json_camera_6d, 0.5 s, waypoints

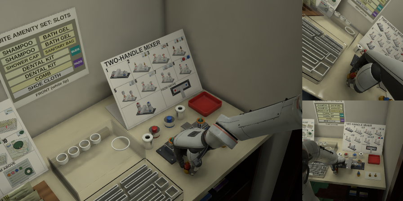R 128 238 1170, 6 77 63, -65 -45 61, 11, tips 21 44 177, 22 88 178, 9 64 89, -15 61 79, -31 59 72. Base. Camera 964, -6 -77 -64
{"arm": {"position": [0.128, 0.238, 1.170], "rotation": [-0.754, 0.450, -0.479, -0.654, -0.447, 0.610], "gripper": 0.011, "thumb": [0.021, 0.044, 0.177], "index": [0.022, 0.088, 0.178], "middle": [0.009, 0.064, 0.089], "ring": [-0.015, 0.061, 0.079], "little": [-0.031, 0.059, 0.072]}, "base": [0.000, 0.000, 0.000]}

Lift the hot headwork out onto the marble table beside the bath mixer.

{"arm": {"position": [0.128, 0.238, 1.170], "rotation": [-0.754, 0.450, -0.479, -0.654, -0.447, 0.610], "gripper": 0.021, "thumb": [0.021, 0.037, 0.177], "index": [0.021, 0.096, 0.178], "middle": [0.009, 0.061, 0.099], "ring": [-0.015, 0.059, 0.084], "little": [-0.031, 0.057, 0.076]}, "base": [0.000, 0.000, 0.000]}
